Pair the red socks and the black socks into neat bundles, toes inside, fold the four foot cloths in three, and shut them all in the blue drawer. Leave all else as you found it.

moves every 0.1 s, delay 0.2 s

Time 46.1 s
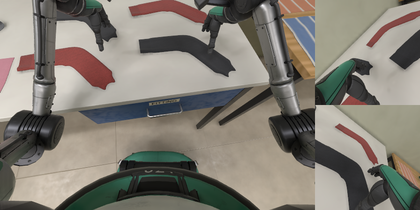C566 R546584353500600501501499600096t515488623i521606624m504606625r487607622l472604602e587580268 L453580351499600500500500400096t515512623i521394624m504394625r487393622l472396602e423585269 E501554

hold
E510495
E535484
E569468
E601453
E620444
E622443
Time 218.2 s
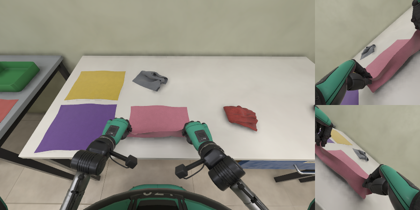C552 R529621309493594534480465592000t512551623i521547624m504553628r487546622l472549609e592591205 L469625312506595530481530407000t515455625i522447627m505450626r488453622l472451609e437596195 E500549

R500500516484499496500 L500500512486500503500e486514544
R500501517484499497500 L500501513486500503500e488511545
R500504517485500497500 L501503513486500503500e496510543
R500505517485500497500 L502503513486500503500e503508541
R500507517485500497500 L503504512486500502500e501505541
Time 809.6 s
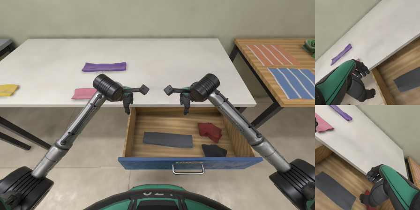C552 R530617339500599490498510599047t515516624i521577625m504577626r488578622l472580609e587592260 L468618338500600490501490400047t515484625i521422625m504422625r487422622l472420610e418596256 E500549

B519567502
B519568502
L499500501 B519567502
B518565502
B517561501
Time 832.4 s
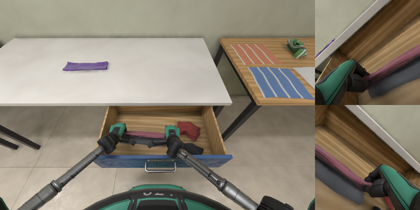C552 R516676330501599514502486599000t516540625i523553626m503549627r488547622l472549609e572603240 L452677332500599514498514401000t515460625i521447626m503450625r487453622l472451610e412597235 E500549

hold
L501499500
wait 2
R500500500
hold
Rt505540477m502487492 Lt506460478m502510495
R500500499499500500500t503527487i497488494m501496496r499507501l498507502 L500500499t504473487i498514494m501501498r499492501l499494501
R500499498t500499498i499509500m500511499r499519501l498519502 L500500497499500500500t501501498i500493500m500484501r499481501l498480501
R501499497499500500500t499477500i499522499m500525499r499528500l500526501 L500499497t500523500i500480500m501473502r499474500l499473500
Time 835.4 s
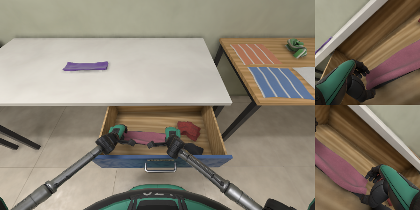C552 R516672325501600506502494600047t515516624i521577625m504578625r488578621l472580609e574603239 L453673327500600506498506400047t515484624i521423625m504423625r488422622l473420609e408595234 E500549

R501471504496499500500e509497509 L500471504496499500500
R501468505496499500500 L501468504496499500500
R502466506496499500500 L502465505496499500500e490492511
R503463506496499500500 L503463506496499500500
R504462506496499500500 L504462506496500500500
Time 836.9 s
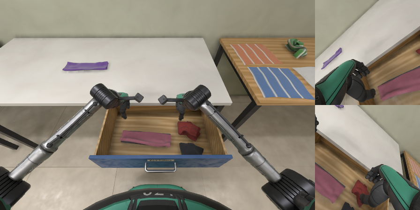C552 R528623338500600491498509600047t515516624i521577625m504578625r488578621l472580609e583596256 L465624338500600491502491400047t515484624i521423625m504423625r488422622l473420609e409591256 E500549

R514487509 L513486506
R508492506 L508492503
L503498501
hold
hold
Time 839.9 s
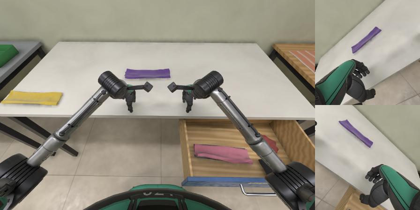C552 R534617342500599489498511599047t515516624i521577625m504578625r488578621l472580609e586594259 L471618340501599490502490401047t515484624i521423625m504423625r488422622l473420609e415591262 E500549

hold
hold
hold
hold
hold
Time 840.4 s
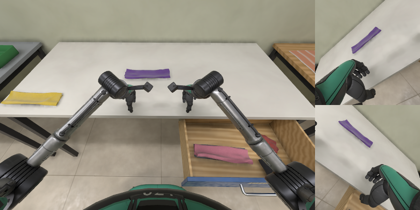C552 R534617342500599489498511599047t515516624i521577625m504578625r488578621l472580609e585594259 L471618340500599490502490401047t515484624i521423625m504423625r488422622l473420609e415591262 E500549

hold
B501501500
B502503500
B503505500
B505506500
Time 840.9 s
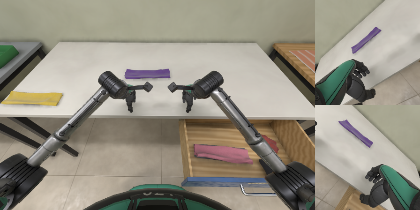C552 R534617342500599490498510599047t515516624i521577625m504578625r488578621l472580609e585594259 L471618340500599490502490401047t515484624i521423625m504423625r488422622l473420609e414591262 E500549

B506507500
B506508500
B505507500
B504506500
B503504500
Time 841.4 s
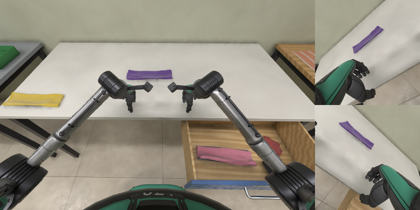C552 R534617342500599489498511599047t515516624i521577625m504578625r488578621l472580609e585594259 L471618340500599490502490401047t515484624i521423625m504423625r488422622l473420609e414591262 E500549

hold
hold
B500501500
hold
B501501500
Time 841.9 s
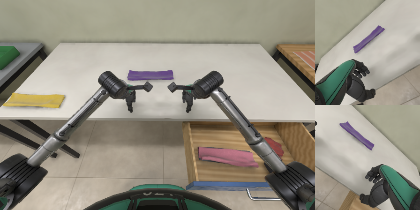C552 R534617342500599489498511599047t515516624i521577625m504578625r488578621l472580609e585594259 L471618340500599490502490401047t515484624i521423625m504423625r488422622l473420609e414591262 E500549

hold
B501502500
B501502500
B502502500
B502502500
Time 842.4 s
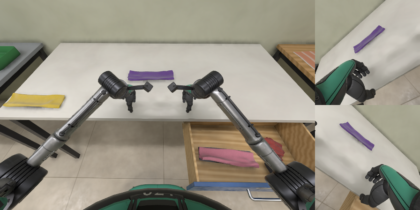C552 R534617342500599489498511599047t515516624i521577625m504578625r488578621l472580609e585594259 L471618340500599490502490401047t515484624i521423625m504423625r488422622l473420609e414591262 E500549

B502503500
B502503500
B502503500
B503503500
B503504500
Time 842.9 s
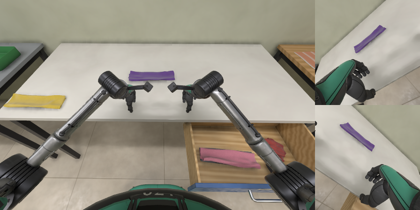C552 R534617342500599489498511599047t515516624i521577625m504578625r488578621l472580609e585594259 L471618340500599490502490401047t515484624i521423625m504423625r488422622l473420609e414591262 E500549

B503504500
B503504500
B503504500
B503504500
B503504500
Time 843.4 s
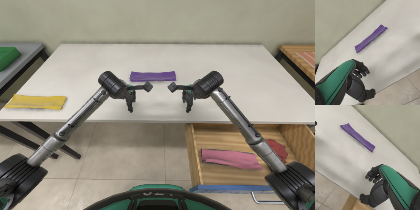C552 R534617342500599489498511599047t515516624i521577625m504578625r488578621l472580609e585594259 L471618340500599490502490401047t515484624i521423625m504423625r488422622l473420609e414591262 E500549

B503505500
B503505500
B504504500
B504504500
B503505500
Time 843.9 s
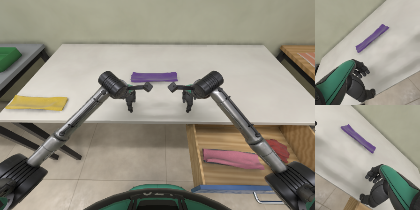C552 R534617342500599490498510599047t515516624i521577625m504578625r488578621l472580609e585594259 L471618340500599490502490401047t515484624i521423625m504423625r488422622l473420609e415591262 E500549

B503505500
B503504500
B503504500
B503504500
B504505500
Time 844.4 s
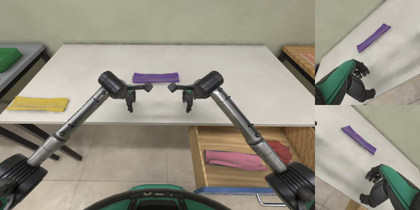C552 R534617342500599490498510599047t515516624i521577625m504578625r488578621l472580609e585594259 L471618340500599490502490401047t515484624i521423625m504423625r488422622l473420609e414591262 E500549

B503504500
B503504500
B503504500
B503504500
B502503500
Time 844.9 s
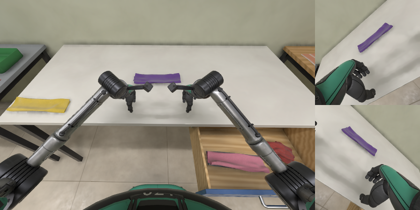C552 R534617342500599490498510599047t515516624i521577625m504578625r488578621l472580609e585594259 L471618340500599490502490401047t515484624i521423625m504423625r488422622l473420609e414591262 E500549

B502503500
B503503500
B503503500
B502503500
hold
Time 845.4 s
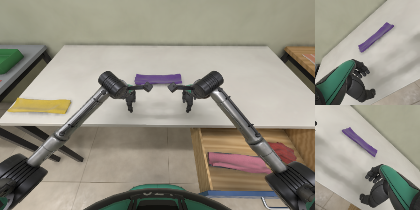C552 R534617342500599490498510599047t515516624i521577625m504578625r488578621l472580609e585594259 L471618340500599490502490401047t515484624i521423625m504423625r488422622l473420609e414591262 E500549

B501502500
B502502500
hold
B501501500
hold
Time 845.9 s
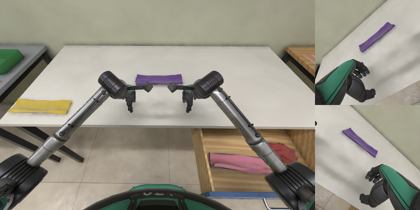C552 R534617342500599490498510599047t515516624i521577625m504578625r488578621l472580609e585594259 L471618340500599490502490401047t515484624i521423625m504423625r488422622l473420609e414591262 E500549

hold
B500501500
B504506500
B511515500
B517522500
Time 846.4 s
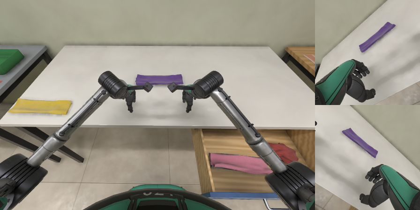C552 R533617342500599490498510599047t515516624i521577625m504578625r488578621l472580609e585594259 L470618341500600490502490400047t515484624i521423625m504423625r488422622l473420609e414591262 E500549

B516521500
B509512500
hold
hold
hold
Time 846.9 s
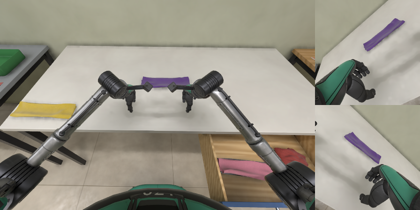C552 R534617341501599489498511599047t515516624i521577625m504578625r488578621l472580609e587593258 L471619340501599489502489401047t515484624i521423625m504423625r488422622l473420609e416591260 E500549

hold
hold
hold
hold
hold
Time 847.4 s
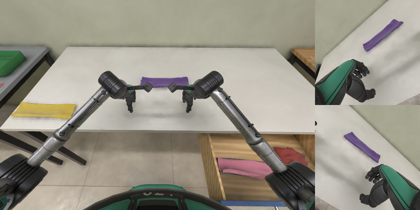C552 R534617341500599489498511599047t515516624i521577625m504578625r488578621l472580609e586594259 L471618340501599490502490401047t515484624i521423625m504423625r488422622l473420609e415591261 E500549

hold
hold
R500501506t500495500i500505500m500505500r500505500l500505500 L500501506t500505500i500495500m500495500r500495500l500496500
R501502512t500493500i500507500m500507500r500507500l500507500 L502502512t500507500i500493500m500493500r500493500l500493500
R503503518 L504502517
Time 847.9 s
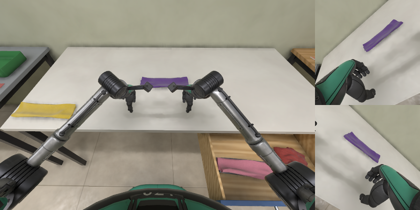C552 R534617343500599489498511599052t515513624i521580626m504580626r488581621l472583610e585594259 L471618342500599490502490401052t515487625i521420625m504420625r488419622l473417609e415591262 E500549

R504503521 L504503520
R504503524 L505504523t500501500
R503504526 L505504525
R504505528 L505504528
R504505530 L505505529
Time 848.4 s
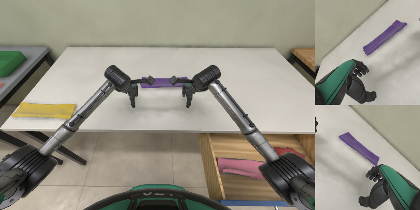C552 R535619354500599489498511599060t515509624i521584625m504584625r488585621l472587609e581591266 L473620352500599489502489401060t515491624i521416625m504416625r488415622l473413609e421589269 E500549

R505505531 L506505531
R505505532 L506505531
R505505532 L506504532
R504505532 L506505531501501500500
R505505532 L506504531
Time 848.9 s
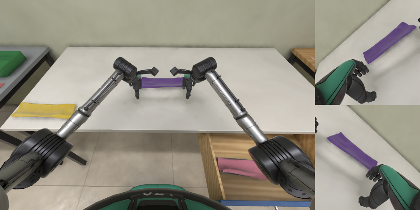C552 R538622370500599489498511599060t515509624i521584625m504584625r488585621l472587609e576587276 L476623368500599489502489401060t515491624i521416625m504416625r488415622l473413609e430585279 E500549

R505505531 L506504530
R505504529501501499500 L505504529
R504504527 L505504527
R503503525 L504504524
R503503522 L504503521500500500500
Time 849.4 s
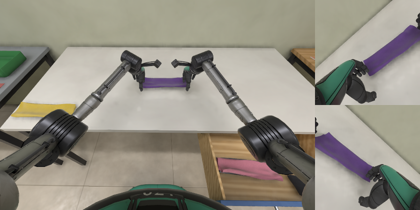C552 R540625387500599489499511599060t515509624i521584625m504584625r488585621l472587609e568578287 L479626385500599489501489401060t515491624i521416625m504416625r488415622l473413609e441576289 E500549

R503503519 L503503518
R502502515 L503501515
R501501508
hold
L500500500
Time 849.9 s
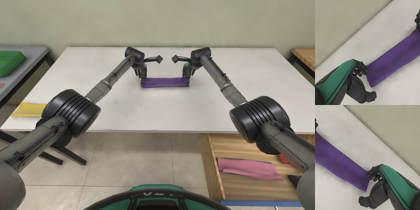C552 R541626395500599489499511599060t515509624i521584625m504584625r488585621l472587609e562570293 L480627392500599489501489401060t515491624i521416625m504416625r488415622l473413609e450567295 E500549

R501499500
hold
hold
R500503500 L500503500
R500506500 L500507500
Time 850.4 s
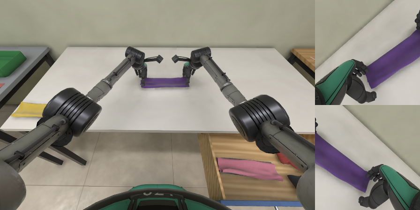C552 R541626395500599489499511599060t515509624i521584625m504584625r488585621l472587609e562570293 L480628393500599489501489401060t515491624i521416625m504416625r488415622l473413609e450567295 E500549

R500510501 L500510500
R501511502 L500511500
R501512502 L500513500
R501512502 L501513501
R501510501 L501511501
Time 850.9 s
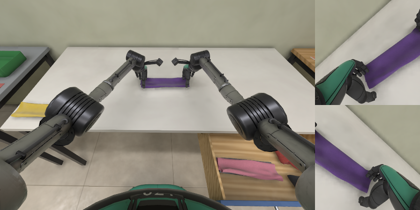C552 R542631396500599489499511599060t515509624i521584625m504584625r488585621l472587609e560569294 L480633393500599489501489401060t515491624i521416625m504416625r488415622l473413609e452566295 E500549

R501508501 L500507500
L500504500
R500503499
hold
Lm499499500
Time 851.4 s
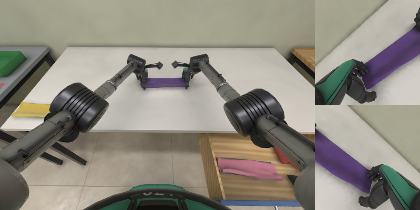C552 R542634397500599490499510599060t515509624i521584625m504584625r488585621l472587609e558567296 L480636394500599490501490401060t515491624i521416625m504416625r488415622l473413609e456563297 E500549

B499500500
L499502499m500499501 B491501500
Ri500501500 B477501500
Rm500501501 Li501500501m500499501 B465502500
B463502500
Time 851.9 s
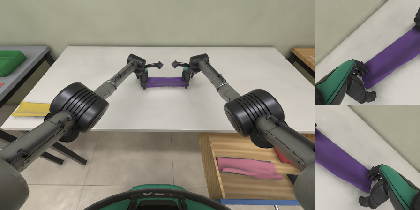C552 R542634396500600490499510600061t515509624i521586625m504585625r488585621l472587609e558567294 L481636393500600490501490400061t515491624i521415625m504415625r488415622l473413609e455563294 E500549

B472502500
Ri500499500m500499500 Li500501500
Lm500501500
hold
hold
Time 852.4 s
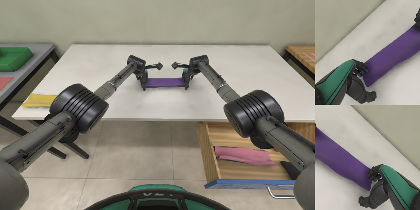C552 R542634397501600490499510600060t515509624i521584625m504583625r488585621l472587609e558568296 L480636394500599490501490401060t515491624i521417626m504416625r488415622l473413609e455564297 E500549

Li500497500
R501502497i500502500m500503501 Li500497500
Lm500499500
Rm500501500 Li499499499
hold
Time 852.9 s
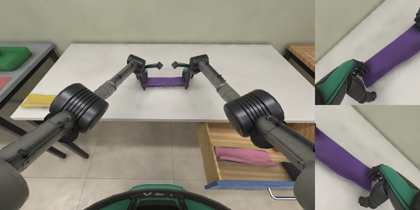C552 R542634397500600490499510600061t515509624i521585625m504584625r488585621l472587609e558567296 L480636394500599490501490401060t515491624i521416626m504416625r488415622l473413609e455564296 E500549

Rm500502501
R500500500500500500500 L500500500500500500500i500498500
Rm500502501
R500502499 L499501499i500500501
R499503495 L499502496
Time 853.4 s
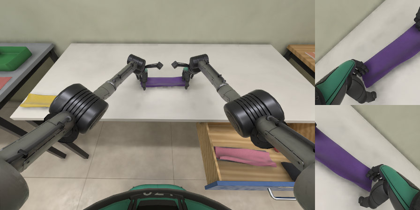C552 R542634397501600490499510600061t515509624i521585625m504584625r488585621l472587609e558568295 L480636394500600490501490400061t515491624i521415625m504416625r488415622l473413609e455564296 E500549

R499503491499500501500 L498502493i501501500
R498503489i500499500 L498503490m500499501e484513494
R498503487 L498503489e483513494
R498503486 L498503487i500501500
R498503484 L497503485m500501500
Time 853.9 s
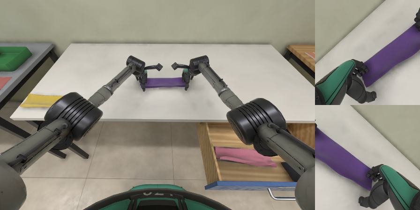C552 R541634393500600491499509600062t515509624i521584625m504586625r488585621l472587609e562574291 L480636390500600491501491400062t515491624i521415625m504414625r488415622l473413609e448571293 E500549

R499503483m500499500 L497503484m500502500
R498503481m500498500 L498503483
R498503480 L498503483m500502501
R498503480m500498501 L498503482m500503501
R499503480 L498503481
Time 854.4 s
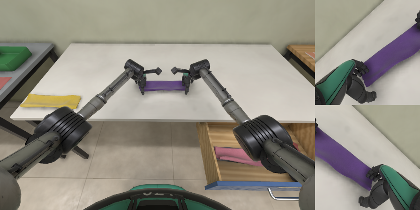C552 R540634384500600491499509600061t515509624i521584625m504585625r488585621l472587609e568582284 L479636382500600491501491400061t515491624i521416625m504414625r488415622l473413609e440578287 E500549

R498503479m500498501 L498503480
R498503478 L497503480
R498503478m500498500 L497503480
R499503479 L497503480
R498503479 L498503480m500501500
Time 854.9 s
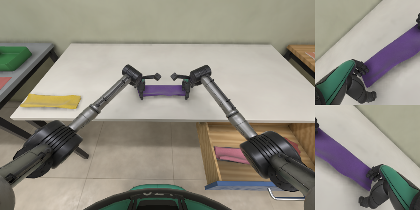C552 R539634374500600491499509600060t515509624i521584625m504584626r488585621l472587609e573588276 L478636373500600491501491400060t515491624i521416625m504416626r488415622l473413609e433584281 E500549

R498503479 L498503480
R498503479 L497503480
R498503479 L498503481
R498503480i500501500 L498503482
R498502481 L498503482
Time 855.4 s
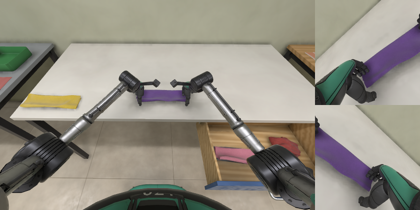C552 R538634363500600491499509600060t515509624i521584625m504584625r488585621l472587609e577592268 L477636362500600491501491400060t515491624i521416625m504416625r488415622l473413609e427589274 E500549

R498502482m501500500 L497503482
R499503482 L498503483
R499502483 L498503484
R498502484m500500501 L498503485
R499502486 L498502486
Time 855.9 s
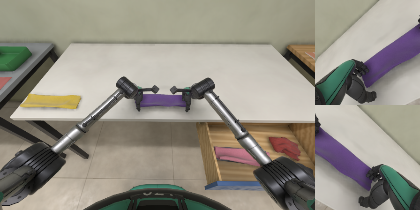C552 R537635355500600491499509600061t515509624i521585625m505584625r488585621l472587609e580595261 L476636355500600491500491400060t515491624i521416625m504416625r488415622l473413609e423591268 E500549

R499502488 L499503488
R499503489i500499500m499499500 L499503490m501500500
R499503490 L499502491m501500500
R500503493 L499502493m500500501
Rm500499501 Lm499500500
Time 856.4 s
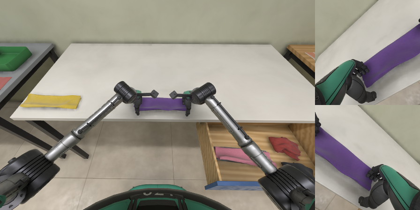C552 R537635349500600491499509600061t515509624i521584625m504585625r488585621l472587609e582596257 L475636349500600491500491400060t515491624i521416625m505416625r488415622l473413609e420592265 E500549

hold
R500502499
hold
R500503496e503499500 L500502497m500501501
R500503492 L500502492
R500503488 L500502488
R500502485 L500502486
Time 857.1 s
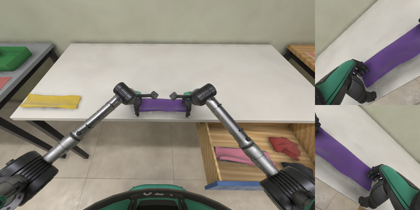C552 R537634348500600491499509600061t515509624i521584625m504585625r488585621l472587609e583596256 L475636347500600491500491400060t515491624i521416625m504415625r488415622l473413609e419592263 E500549

R500502484 L500503484
R500503483 L501503482
R501503480500500500500 L500503480500500500500
R501503477501500500500 L500503477501500500500
R501503478502500500500 L501504477503500500500
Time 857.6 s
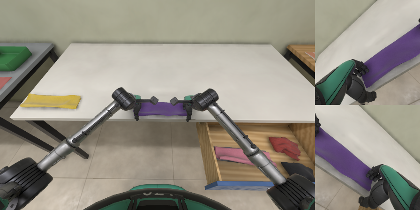C552 R537634341500600491499509600061t515509624i521584625m504585626r488585621l472587609e586597250 L476636340500600491500491400060t515491624i521416625m504415625r488415622l473413609e416594258 E500549

R501504481504500500500m501499500 L501504480504500501500
R500505484506501500500 L500505484506500501500
R500505487508500500500 L500506488508500500500
R500506490510500500500m500499500 L500507490510500500500
R500506492511500501500 L500507492511500500500
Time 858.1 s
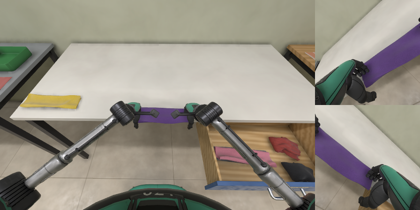C552 R537635332500600501500499600061t515509624i521584625m505585625r488585621l472587609e590597238 L476636331499600501501501400061t515491624i521416625m504415625r488415622l473413609e412595249 E500549

R500506494511500501500 L500507493511500500500
R500506495511500500500 L500507495511500500500m500503500
R500506496512500500500 L500507495511500500500
R500506496512500500500m499498500 L500507496512500500500
R500506497512500500500m499497500 L500507496512500500500m499504500
